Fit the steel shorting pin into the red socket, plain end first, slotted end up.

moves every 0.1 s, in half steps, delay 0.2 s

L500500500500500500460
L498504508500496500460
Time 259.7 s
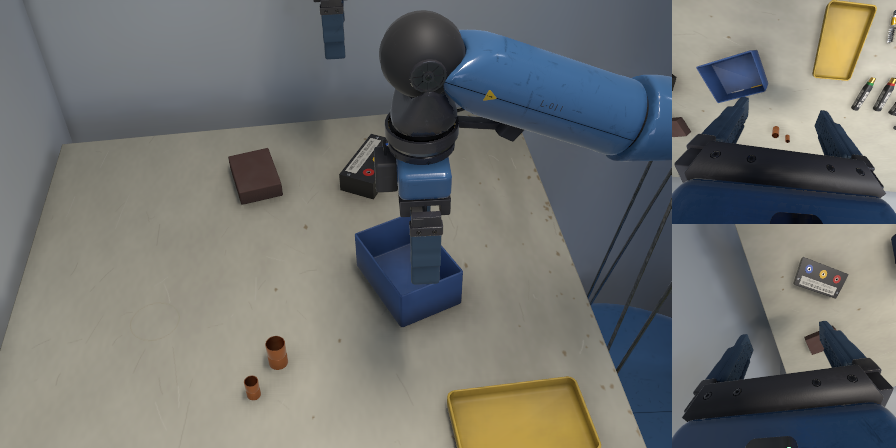C542 R489652523500600500500500400094e567611525 L511652411500600500500500400094e587619417

L495512520500492500460
L490526539500484500500
L485540561500474500500
L480548575500468500465
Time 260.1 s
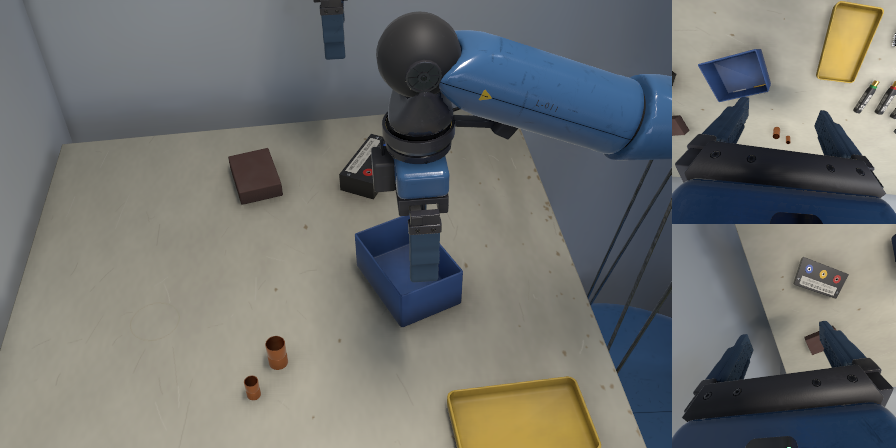C542 R489652523500600500500500400094e567611525 L511654415500600500505500400086e587619417

L478554581500464502500
L478554581500464502500
L480554579502466500500
L483550565502472502500
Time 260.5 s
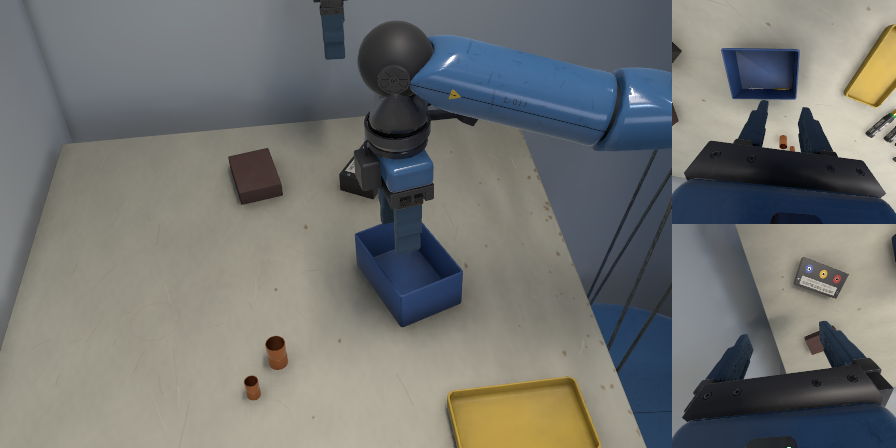C542 R489652523500600500500500400094e567611525 L506666431500600499529499404044e585618421

L490544543502480502500
L495530522502490500500
L498518508500496500500
L500510502
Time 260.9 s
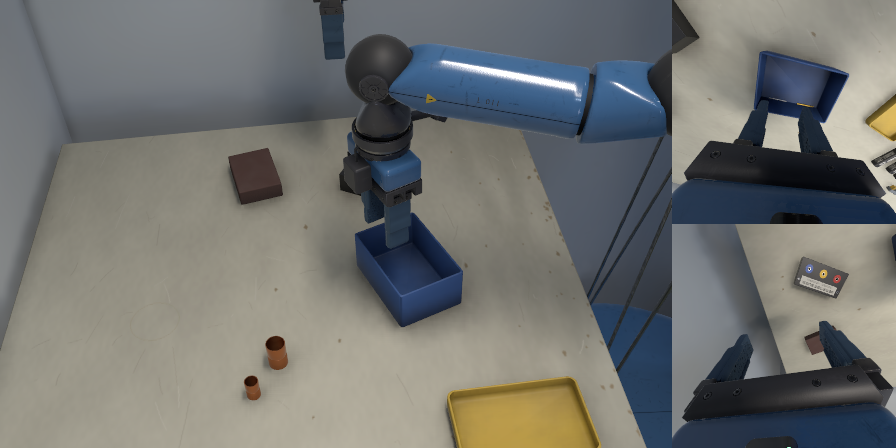C542 R488652523500600500500500400094e567611525 L503676443501600500547500411044e581617425

hold
hold
L500500500
L498512498500504500500
L496528496502508500500
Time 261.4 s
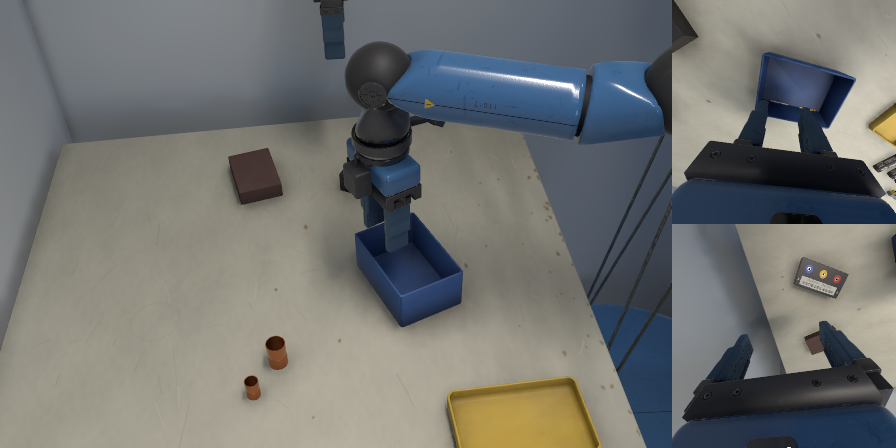C542 R489652523500600500500500400094e567611525 L503678444500600500547499412044e580617425

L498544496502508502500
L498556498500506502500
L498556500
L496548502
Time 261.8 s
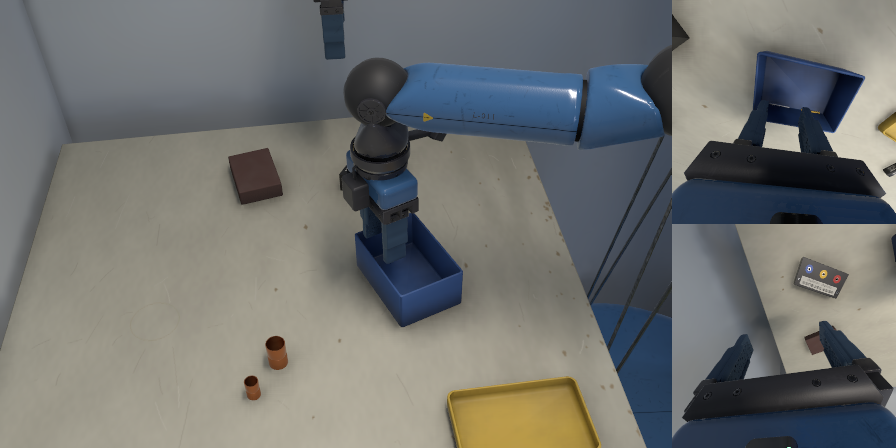C542 R489652523500600500500500400094e567611525 L502684443500600501543500410044e580616425

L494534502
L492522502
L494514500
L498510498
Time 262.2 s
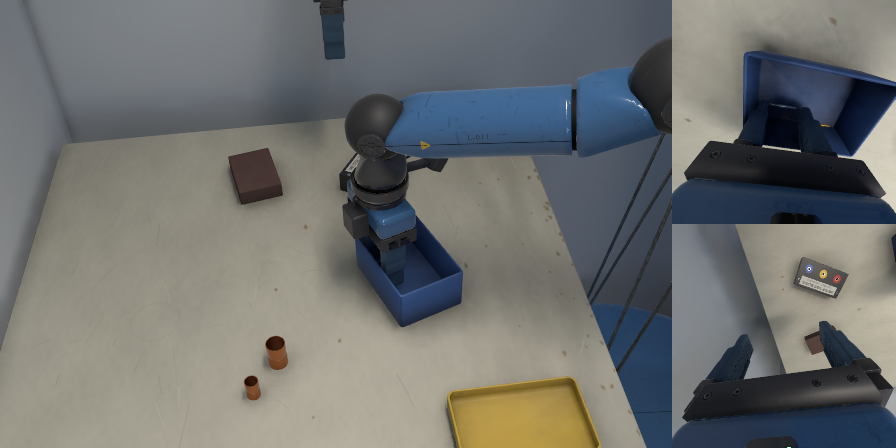C542 R489652523500600500500500400094e567611525 L501695444500600500542500409044e576615426

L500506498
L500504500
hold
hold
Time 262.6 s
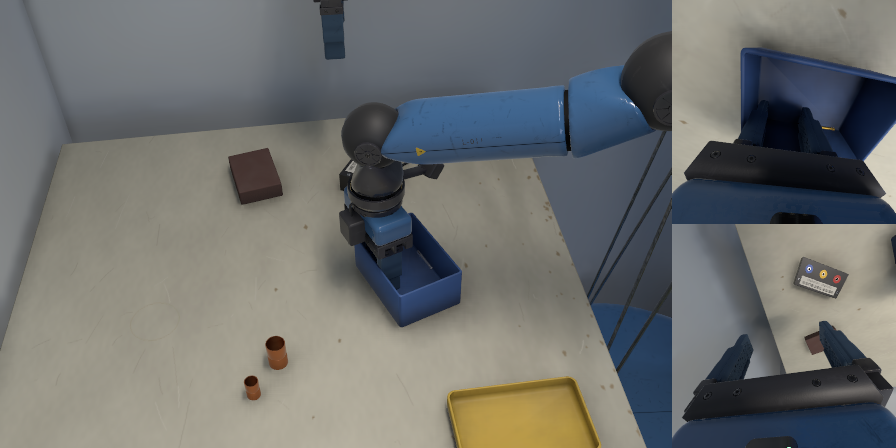C542 R489652523500600500500500400094e567611525 L500697444500600500542500409044e575614426

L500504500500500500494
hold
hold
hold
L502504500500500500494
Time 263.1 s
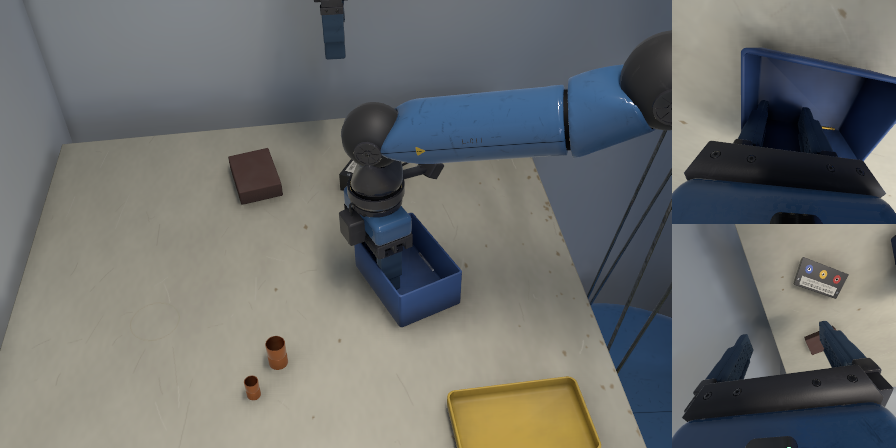C542 R489652523500600500500500400094e567611525 L500697444500600500542500409044e574614426

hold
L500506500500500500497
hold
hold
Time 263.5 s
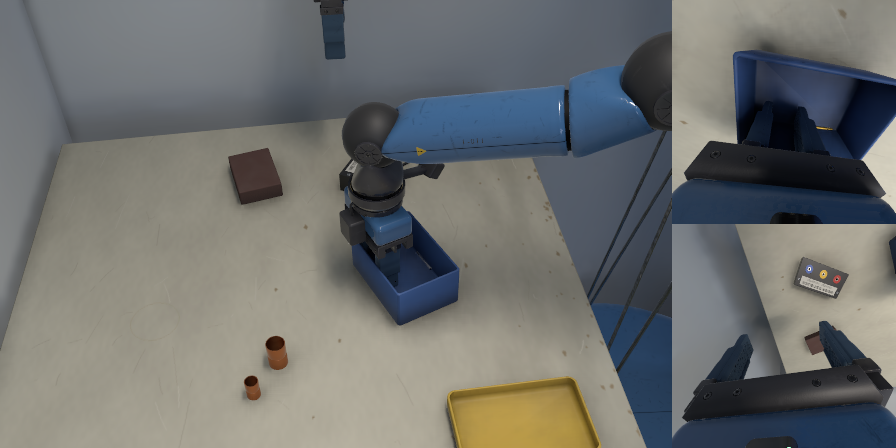C542 R489652523500600500500500400094e567611525 L500697444500600500542500409032e575614426

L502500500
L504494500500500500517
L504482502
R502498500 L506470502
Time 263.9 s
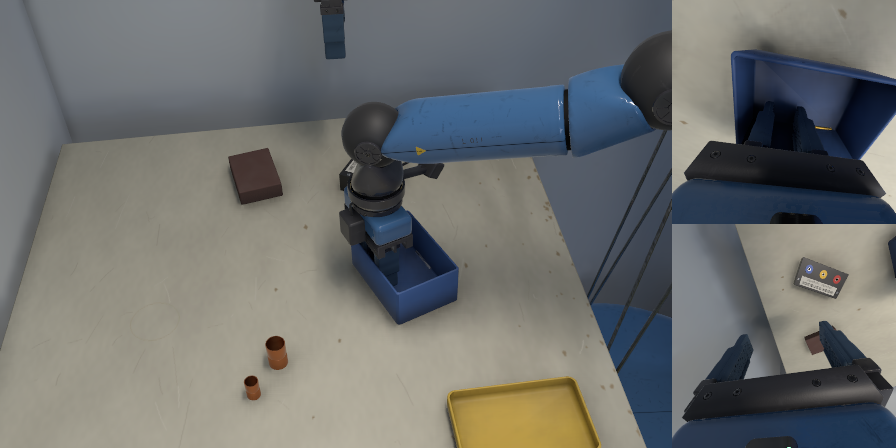C542 R489652523500600500500500400094e567611525 L500697444500600500542500409029e575614426

L508456502
L508444502
L504442500
L504450500
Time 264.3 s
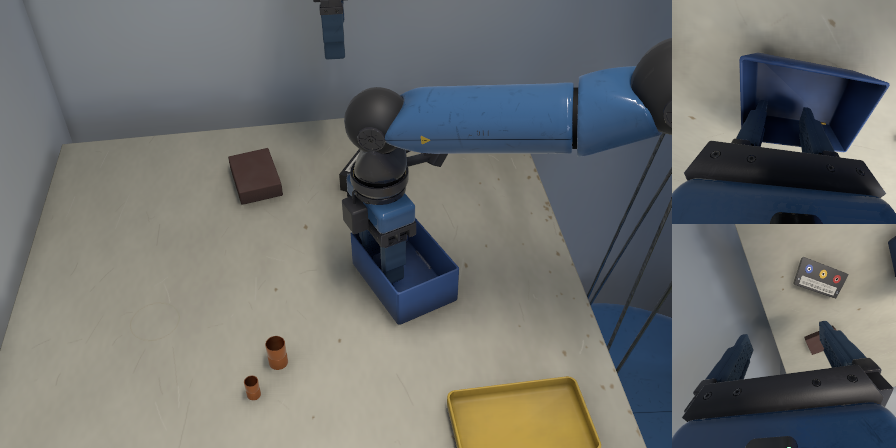C542 R489652523500600500500500400094e567611525 L502691444500600500542500409046e578616426

L502462500
L500476500
L500488500
hold
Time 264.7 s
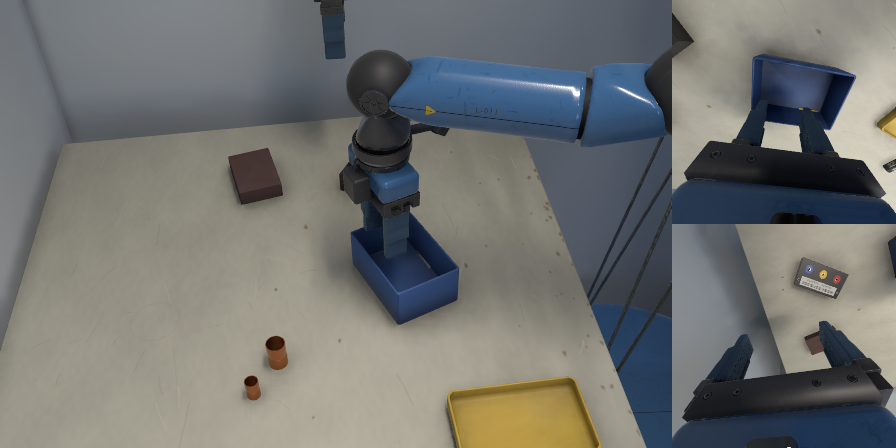C542 R489652523500600500500500400094e567611525 L502680444499600500542500409046e580617425

hold
hold
L496500498504500494500
L490498494505500488500
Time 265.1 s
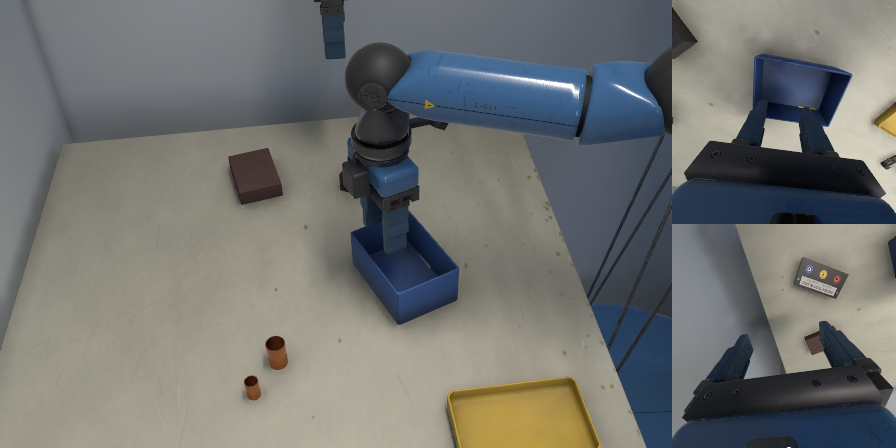C542 R489652523500600500500500400094e567611525 L502678444500600500542500409046e580617425

L484498491509500482500
L480498491511500475500
L477496489513502471500
L475496489513500471500
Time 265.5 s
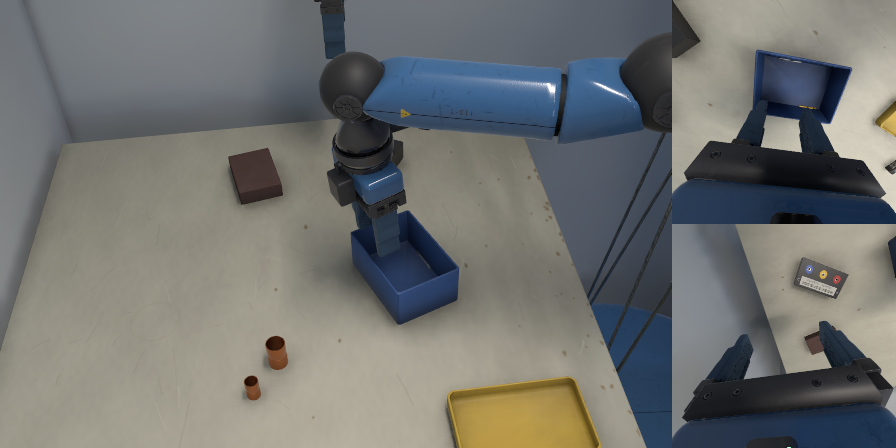C542 R489652523500600500500500400094e567611525 L500678443511599505542500409046e574614425

L477496489513500473500
L482494491511500475500
L488494495507500484500
L494496496504500492500
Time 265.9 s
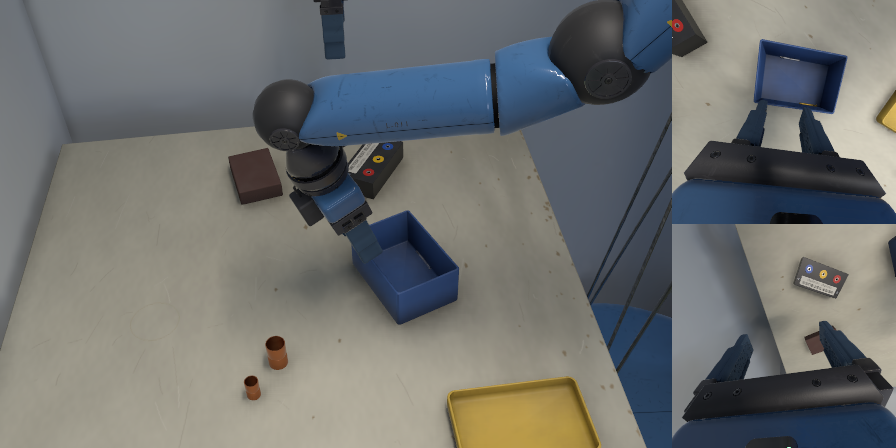C542 R489652523500600500500500400094e567611525 L495678440532594515542500409046e555604424

L500500498502500498500
hold
hold
hold
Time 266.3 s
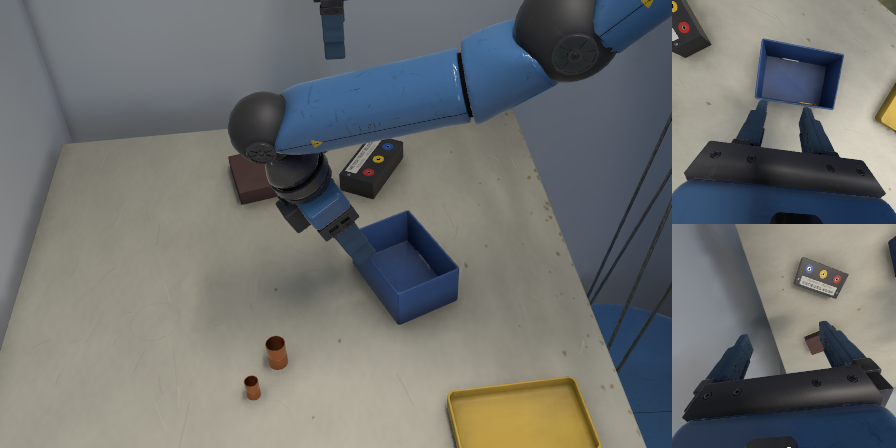C542 R489652523500600500500500400094e567611525 L493677440537591517542500409046e546596423

hold
L510502506496500506500
L523502511493500514500
L539504516489500521500
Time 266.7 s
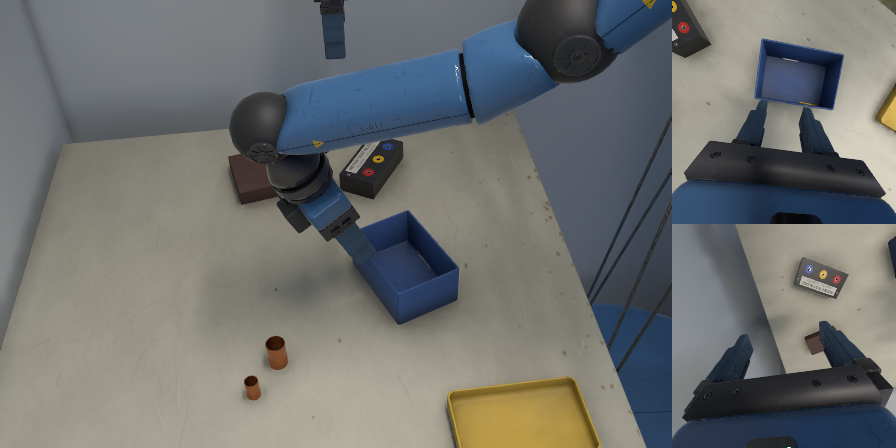C542 R489652523500600500500500400094e567611525 L493677440536592517542500409046e547596423

L547504522487498527500
L553504523487498531500
L553504523485498531500
L547512522487498527500
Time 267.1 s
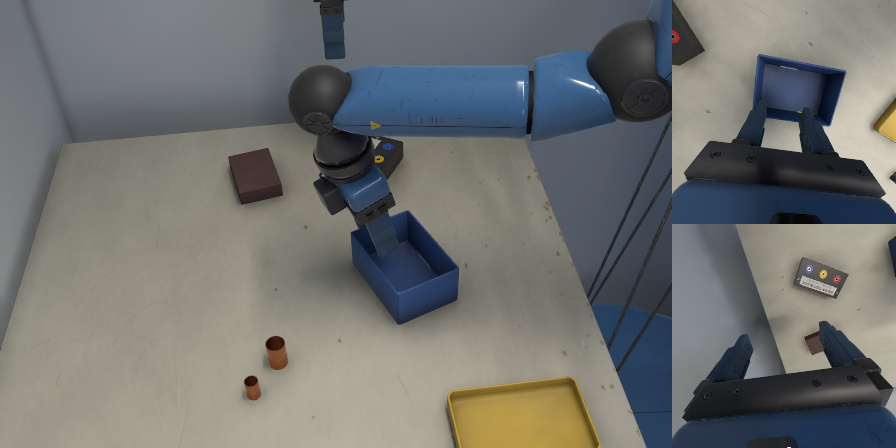C542 R489652523500600500500500400094e567611525 L502678444520598509543500410046e565610425

L535522516489500521500
L520540509495500512500
L508556504498500506500
L504558502
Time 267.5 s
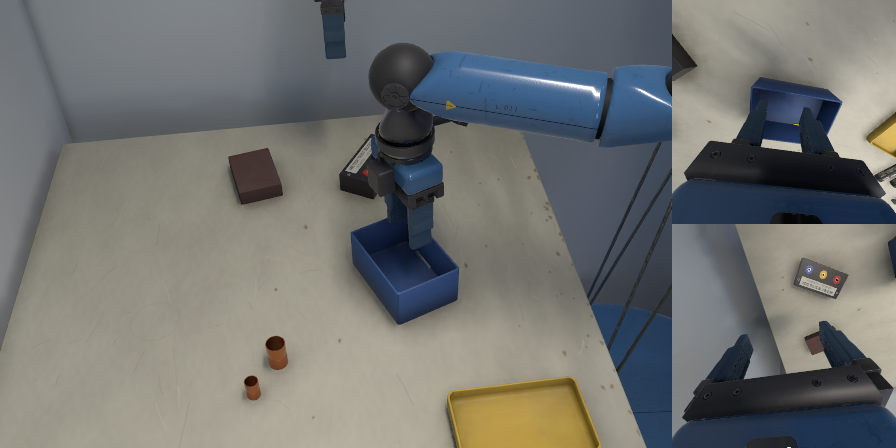C542 R489652523500600500500500400094e567611525 L511682448501600500543500410046e586618425

L504548502
L504534502
L506522502
L506514502
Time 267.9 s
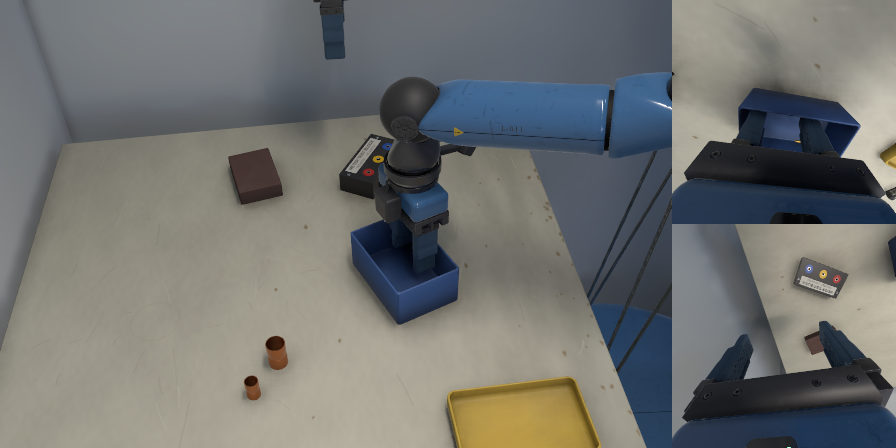C542 R489652523500600500500500400094e567611525 L512694448500600500544500410046e587618425

L504512502
L502508502
hold
L500502500
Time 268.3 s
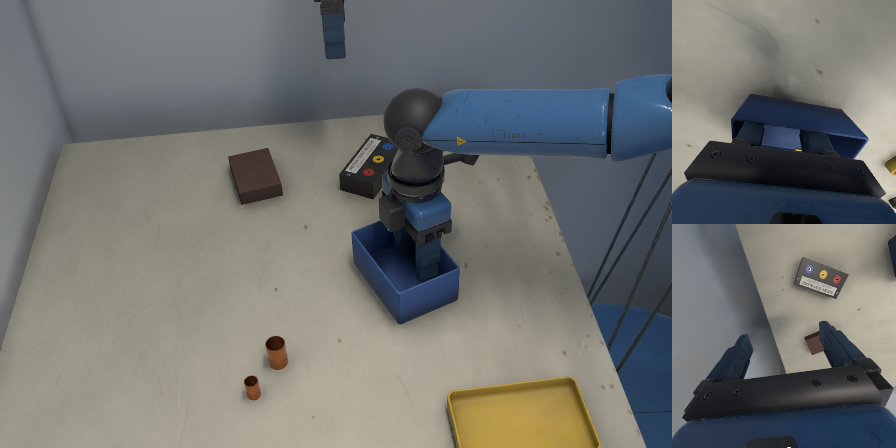C542 R489652523500600500500500400094e567611525 L513697449500600500544500410046e587618425

L500500500500500500494
hold
hold
hold
L500500500500500500494
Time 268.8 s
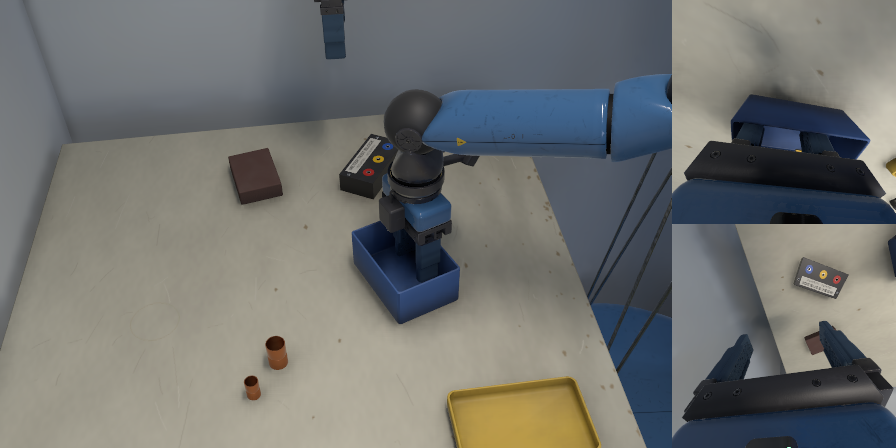C542 R489652523500600500500500400094e567611525 L513697449500600500544500410046e587618425

hold
L500500500500500500494
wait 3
L498490498
L494476496
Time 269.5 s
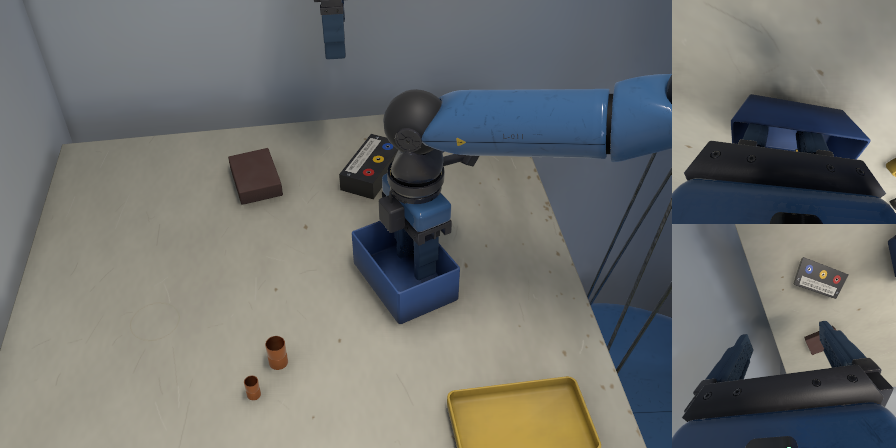C542 R489652523500600500500500400094e567611525 L513697449500600500544500410037e587618425

L492452494
L494432494
L511430487500506500500
L533438478500512498500
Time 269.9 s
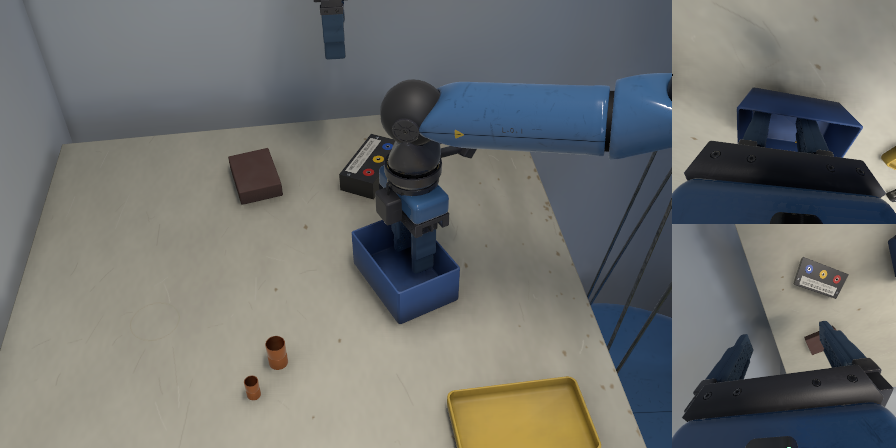C542 R489652523500600500500500400094e567611525 L512691448500600500543500410037e587619425

L558462467500522498500
L576484460500532500500
L586498456500536500500
L584506458498536500500
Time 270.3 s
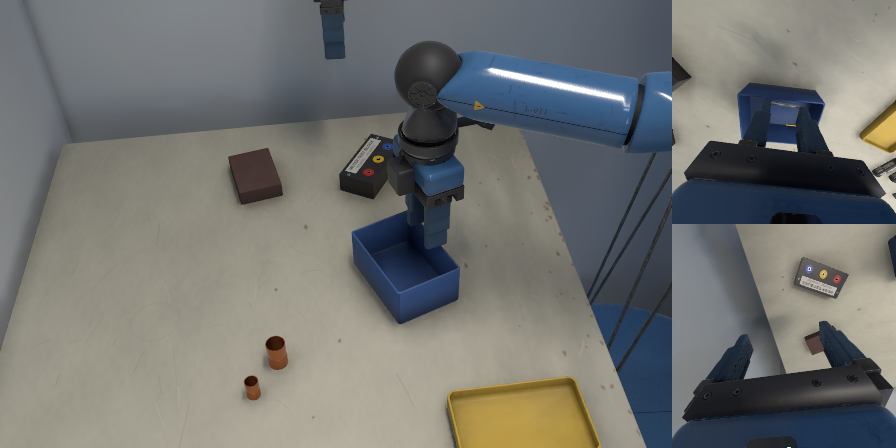C542 R489652524500600500500500400094e567611525 L518679444500600500535500406037e595620422

L574526464498534498500
L561548471500530498500
L537566482500524500500
L516574493500518500500
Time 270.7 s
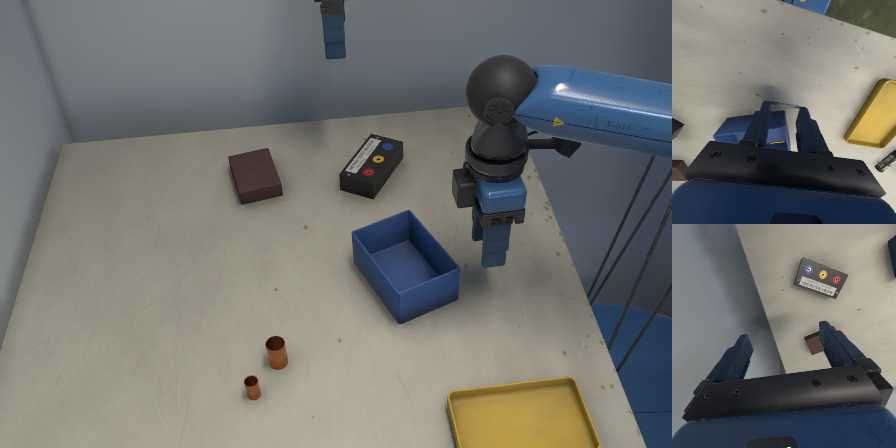C542 R489652523500600500500500400094e567611525 L536681435500600500508500400037e614621417

L504560498500510500500
L500540500500506502500
L498520502
L500508502500500500511
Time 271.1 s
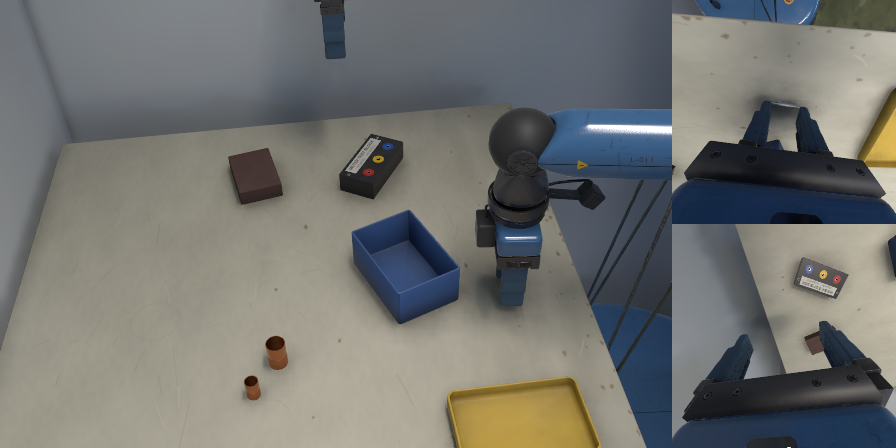C542 R489652523500600500500500400094e567611525 L541695432501600500494500400037e618621416

L502502500
hold
hold
hold
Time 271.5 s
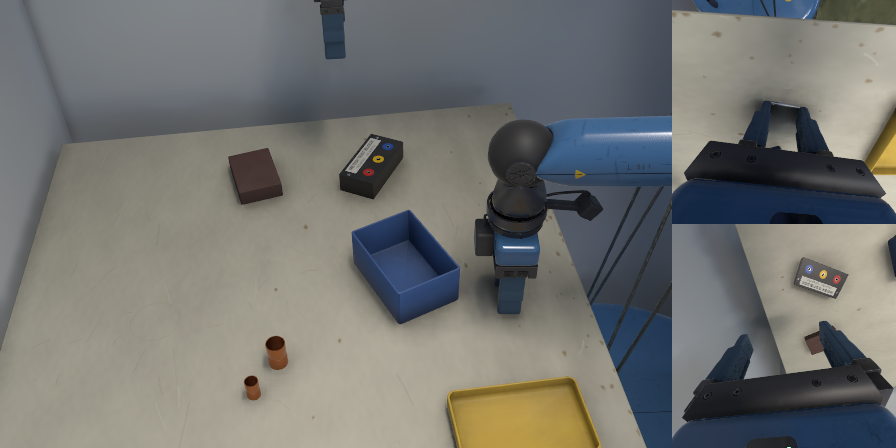C542 R489652523500600500500500400094e567611525 L541698433500600500493500400038e617621417

hold
L500492500498504498500
L500484500496508496500
L500478500492514492500
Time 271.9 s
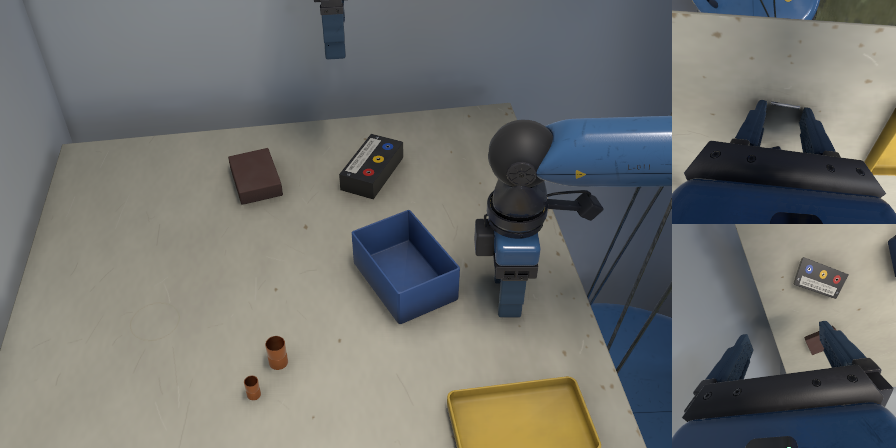C542 R489652523500600500500500400094e567611525 L541698432501600500493500400048e617621417

L502476500485520489500
L502478502483524487500
L502482502483526485500
L504484502483526483500
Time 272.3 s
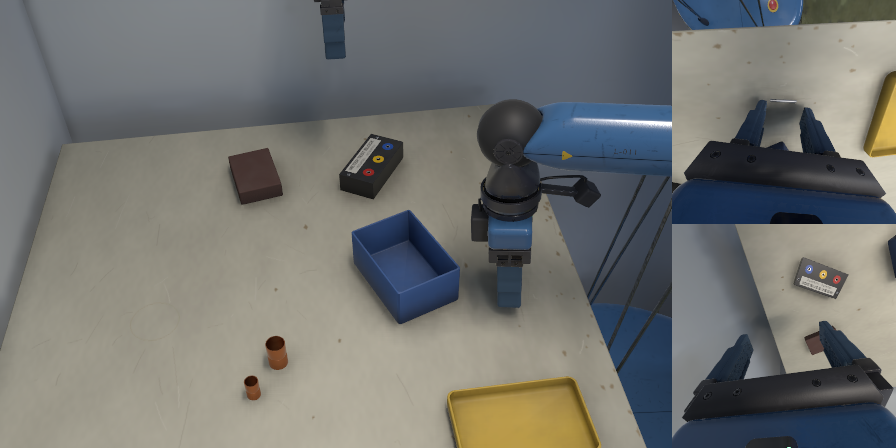C542 R489652523500600500500500400094e567611525 L541693432506599491480493402048e614621417

L502486502481526485480
L502490502481526485500
L504496502483528483500
L502498502483528485500
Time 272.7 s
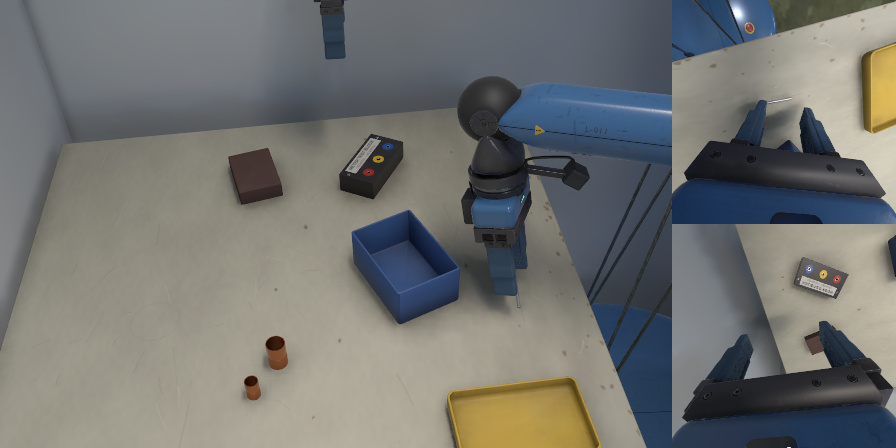C542 R489652523500600500500500400094e567611525 L542690433515596476459483410048e608622419

L502500502481526485500
L502500502481526485500
L502500502483526485500
L504500500483528485500
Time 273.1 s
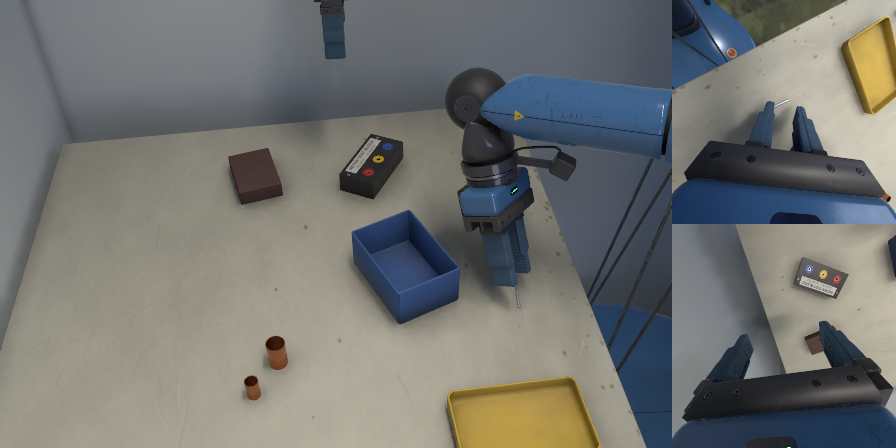C542 R489652523500600500500500400094e567611525 L543690433519589459439478424028e602621422

L502500500483528485500
L502500502483526485500
L502500502481526485500
L504500502481528485500
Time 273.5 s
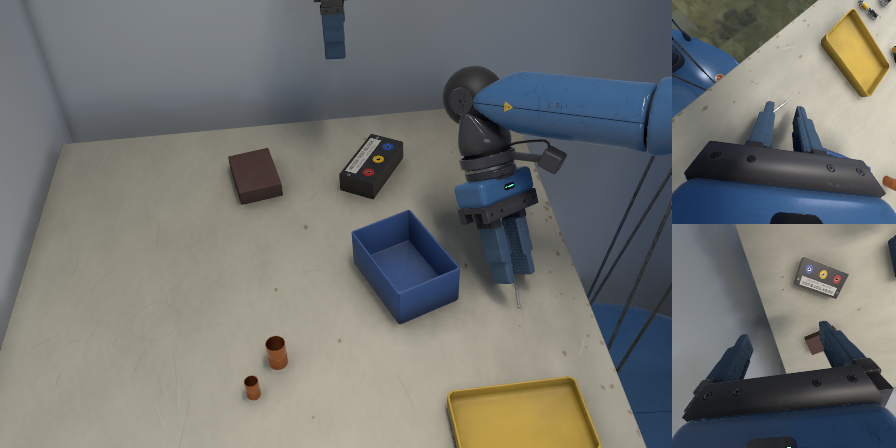C542 R489652523500600500500500400094e567611525 L543690433519580444422477441028e598621425

L502500502483528485500
L502502500483526485500
L502502500481526485500
L502500502483528485500
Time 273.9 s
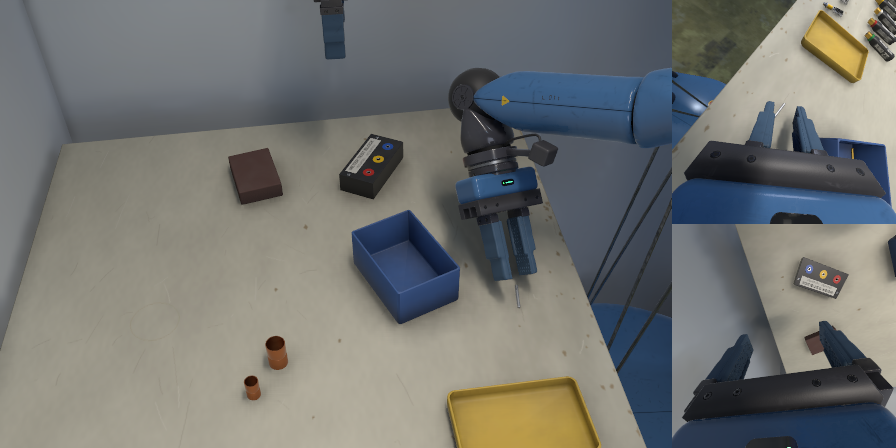C542 R489652523500600500500500400094e567611525 L543690434515570430409481462028e594620429

L504500502483528485500
L502500502483526485500
L502500502483526485500
L502502500483526485500
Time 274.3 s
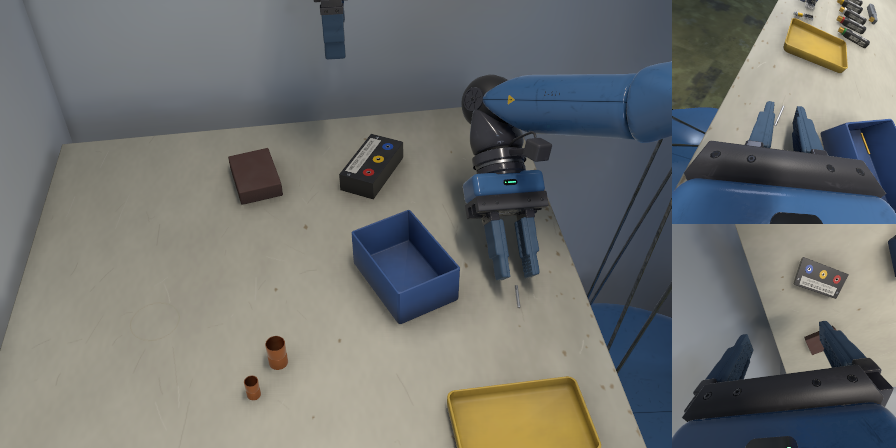C542 R489652523500600500500500400094e567611525 L544690434506558419402488484028e592619433

L502502500483524487500
L502506502488518491500
L502508500494510494500
L500506500
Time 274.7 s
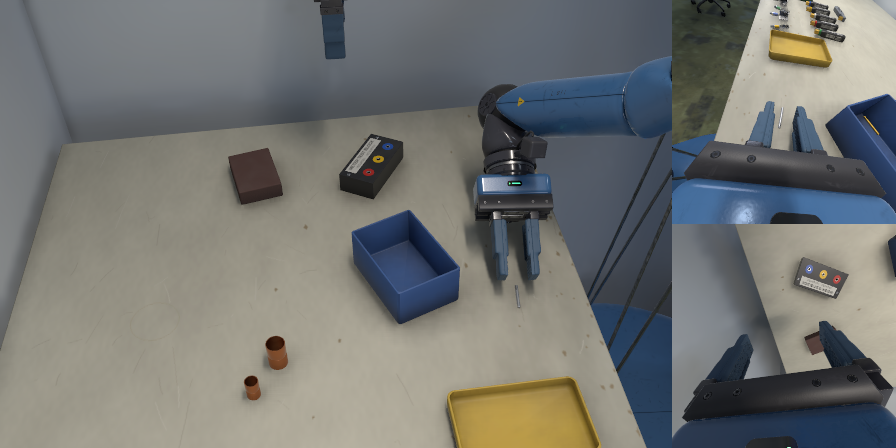C542 R489652523500600500500500400094e567611525 L544691434496547412400498504028e591618437

L500504500
L500502500
hold
hold
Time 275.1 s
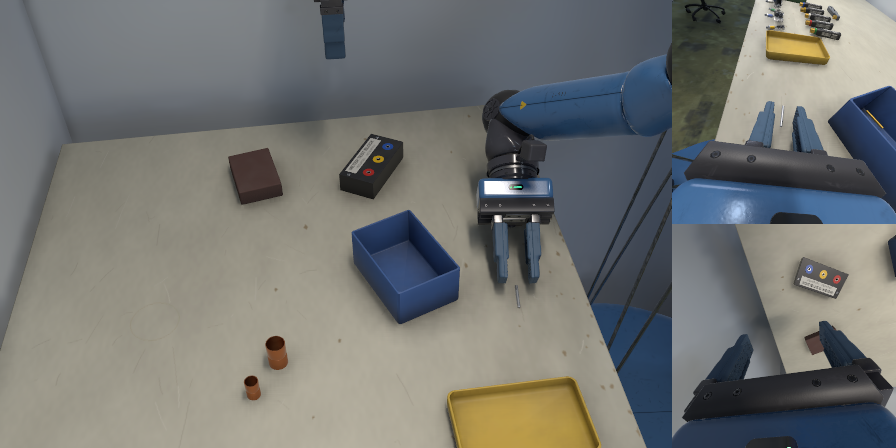C542 R489652523500600500500500400094e567611525 L544692434494545411400500507028e590617439

L500504500500500500486
L500508500
L502510502
L502512502
L500508500
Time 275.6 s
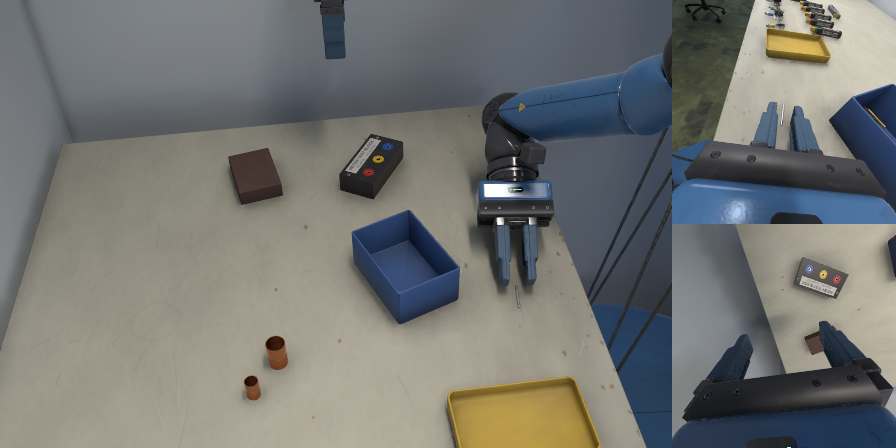C542 R489652523500600500500500400094e567611525 L544694434494545411400500507015e590617440

L500504500
hold
hold
L500502500500500500486
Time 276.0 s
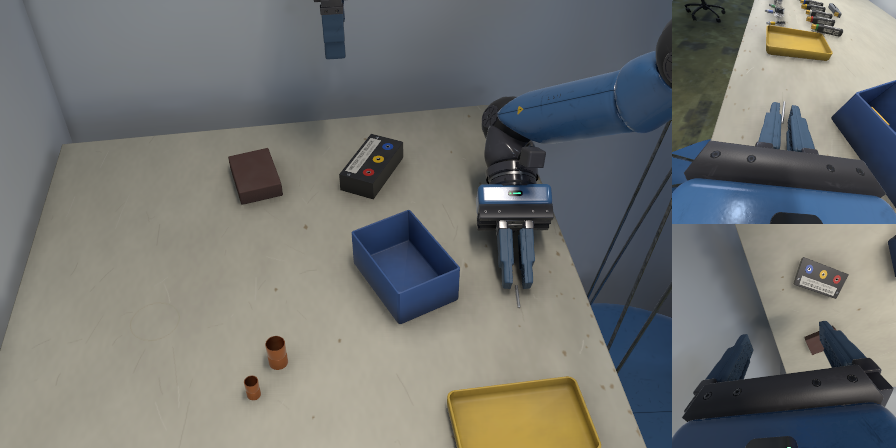C542 R489652523500600500500500400094e567611525 L544695434494545411400500507014e588616442

hold
hold
hold
hold
hold
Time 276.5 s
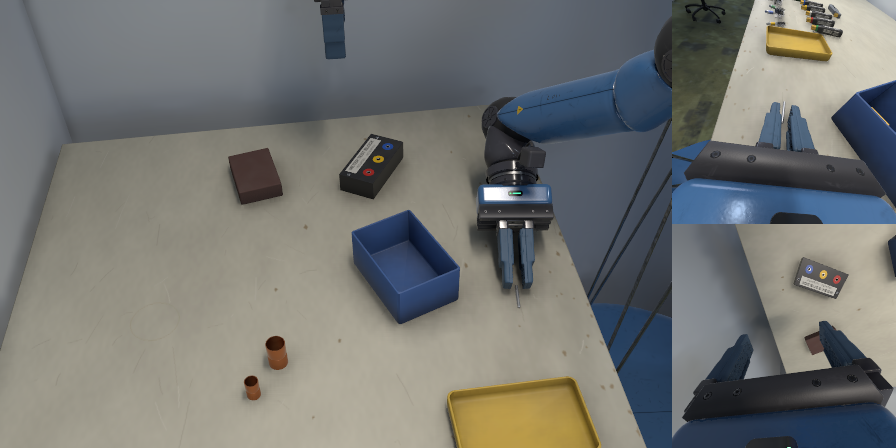C542 R489652523500600500500500400094e567611525 L544695434494545411400500507007e588616442

hold
hold
L500494500504500500500
L498482500510500500500
L494470504518500499500
